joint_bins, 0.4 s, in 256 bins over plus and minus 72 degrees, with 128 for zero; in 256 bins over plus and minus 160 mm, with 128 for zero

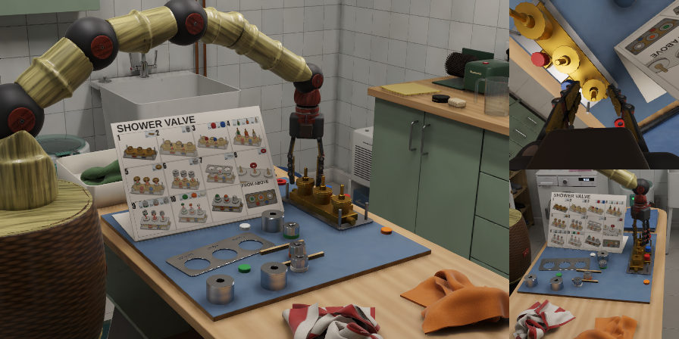R joints -10 54 17 49 0 59 132, 812 132 87, 0 0 -100, -85 53 0, 59. Torso joints 329. Base. Camera -147 -1507 755, 42 85 -32, 90 -44 1

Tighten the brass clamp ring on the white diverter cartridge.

128 128 128 128 128 128 42 113 128 128 128 128
